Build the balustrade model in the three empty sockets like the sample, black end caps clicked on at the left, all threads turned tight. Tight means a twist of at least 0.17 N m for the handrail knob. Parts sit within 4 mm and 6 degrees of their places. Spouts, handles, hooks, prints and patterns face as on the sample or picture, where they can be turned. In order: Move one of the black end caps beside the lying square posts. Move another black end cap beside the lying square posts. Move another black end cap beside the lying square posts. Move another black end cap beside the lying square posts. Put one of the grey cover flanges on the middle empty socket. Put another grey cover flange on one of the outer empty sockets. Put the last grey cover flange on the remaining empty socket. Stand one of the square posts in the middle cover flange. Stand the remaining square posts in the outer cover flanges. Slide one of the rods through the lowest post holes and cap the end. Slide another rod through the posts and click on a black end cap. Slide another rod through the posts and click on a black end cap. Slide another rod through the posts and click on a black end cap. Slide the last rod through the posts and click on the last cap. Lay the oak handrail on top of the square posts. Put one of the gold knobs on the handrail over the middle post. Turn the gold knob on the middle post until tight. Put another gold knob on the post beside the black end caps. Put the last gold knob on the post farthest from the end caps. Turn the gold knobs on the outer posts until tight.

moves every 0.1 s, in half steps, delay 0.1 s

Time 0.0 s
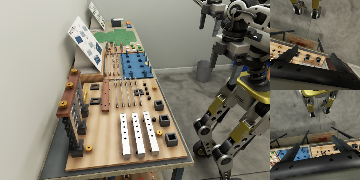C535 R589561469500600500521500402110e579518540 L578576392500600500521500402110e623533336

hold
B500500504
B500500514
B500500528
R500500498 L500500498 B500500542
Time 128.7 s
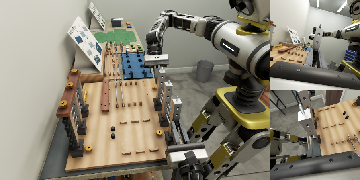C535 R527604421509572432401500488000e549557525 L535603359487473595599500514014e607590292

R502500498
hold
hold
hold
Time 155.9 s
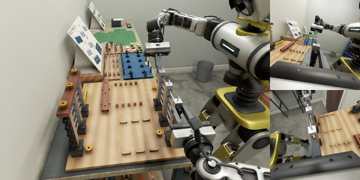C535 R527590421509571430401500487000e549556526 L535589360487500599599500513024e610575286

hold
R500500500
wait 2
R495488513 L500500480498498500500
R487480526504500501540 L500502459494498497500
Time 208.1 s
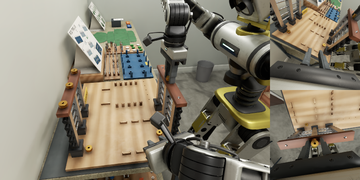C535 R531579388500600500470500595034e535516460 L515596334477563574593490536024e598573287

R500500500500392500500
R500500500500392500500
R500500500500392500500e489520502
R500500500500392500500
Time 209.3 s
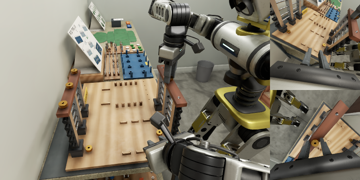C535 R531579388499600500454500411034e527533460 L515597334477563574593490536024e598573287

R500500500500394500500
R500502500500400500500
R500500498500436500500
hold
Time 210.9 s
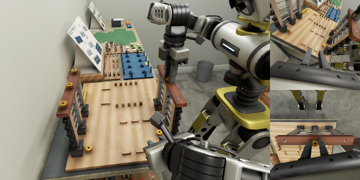C535 R531579388500600500527500404024e526537459 L515597334477563575593490536024e598573287

R500500500500608500500
R500500502500608500500
R500500502500608500500
R500500502500608500500
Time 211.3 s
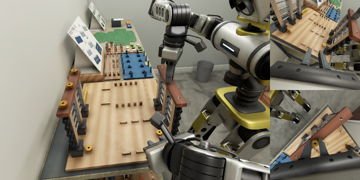C535 R531579388500600500452500412024e527532460 L515597334477563575593490536024e598573287

R500500502500604500500
R500500502500582500500
R500500500500468500500
R500500498500438500500
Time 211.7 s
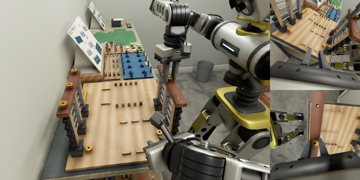C535 R531579388500600500407500463024e529529460 L515597334477563575593490536024e598573287

hold
hold
hold
R502500498500544500500
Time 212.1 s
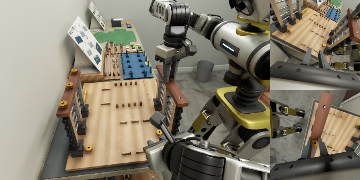C535 R531579389499600500420500440023e528530460 L515596334477563574593490536024e598573287

R502500498500582500500
R500500500500566500500
hold
hold
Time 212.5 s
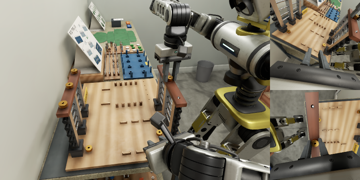C535 R531579388500600500404500473024e529528460 L515597334477563575593490536024e598573287

hold
hold
R500500500500502500510
hold
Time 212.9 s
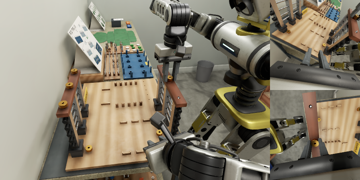C535 R531579388500600500403500475027e529528460 L515597334477563575593490536024e598573287

hold
hold
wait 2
R499480504 L489506504498494500515
R496462509498502500500 L473512511498486500500
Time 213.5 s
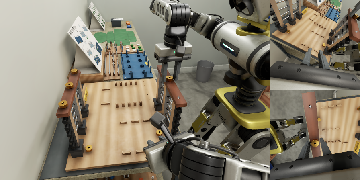C535 R531579388500600500403500476033e529528460 L515597334477563574593490536024e598573287

R481458533494510501500e506480542 L458522518496476499500
R466468561492516500500e504488574 L444528524494470499500
R454478583488522498500 L435532528494466499500
R450488590486524497500 L432534526494462497500
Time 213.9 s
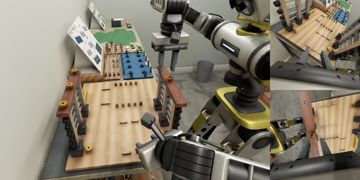C535 R528572395499600497402499482033e530525469 L506601337467565568586491550039e595575288

R448506592486526497500 L432534526494460497500
R450524590486526499500 L434534526492462498500
R453544585486526499500 L434534526492462498500
R457560577486526499500 L434534524494462499500
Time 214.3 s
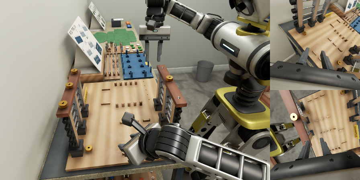C535 R517572414499599486400499501033e531531491 L492608342451569554569492572039e587579291

R458572571488524498500 L434534524494462499500
R460576568488524498500e529546571 L434534524492462498500
R464574562488524500500 L434534524492460498500
R469568557488522500500 L436534524494460499500
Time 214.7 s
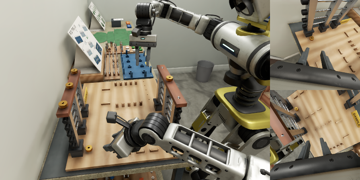C535 R507587430497597477402502519033e536542509 L478615348440572536547495588039e576584298

R475554544492516498500 L441532521494462497500
R482536531494510499500 L446530518494466497500
R489518514 L459522512494474499500
R497506506 L474514509496484499500
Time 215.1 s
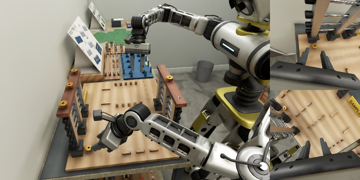C535 R502598439495595471405504531033e541549518 L465622352434574515521498598039e564588309

L489508504498492500500
hold
L500500500
hold
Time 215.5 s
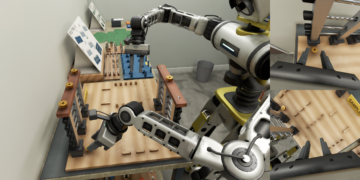C535 R501599440495595470405504531033e542549518 L461624354434574509514500599039e560589313

L498502500
R500500500500502500500 L491516502
L483532503
R500500500 L481538502
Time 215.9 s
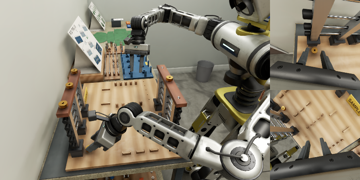C535 R501599440494595470405504532033e542549518 L460626354434574509514500599039e560589314

L481532502
L489520502
L496506501
hold
